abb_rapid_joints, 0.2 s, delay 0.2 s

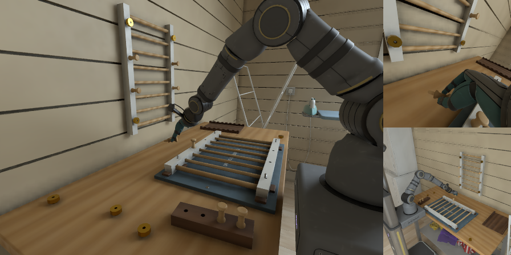R joints -13 41 -31 100 7 0 64, 614 -133 82, 46 22 -86, 44 -90 0, 2, tips 13 28 105, 13 48 106, 5 37 55. Torso joints 576. Base. Camera 216 474 309, 45 -86 -24, -89 -46 0
MoveAbsJ [-13.2,40.6,-30.6,100.0,7.4,0.3,63.7], vmax, fine, tool0;
g_MoveTo 1.8;
Set_thumb [12.8,28.1,104.5];
Set_index [13.2,48.3,105.9];
Set_middle [5.3,36.8,54.8];
Set_torso [576.5];
Set_base [0.0,0.0,0.0];

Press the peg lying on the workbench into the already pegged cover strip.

MoveAbsJ [34.6,36.7,17.7,91.5,-15.3,14.4,17.7], vmax, fine, tool0;
g_MoveTo 0.0;
Set_thumb [13.7,35.7,102.5];
Set_index [14.3,41.1,103.5];
Set_middle [5.3,36.7,54.6];
Set_base [0.0,0.1,0.0];
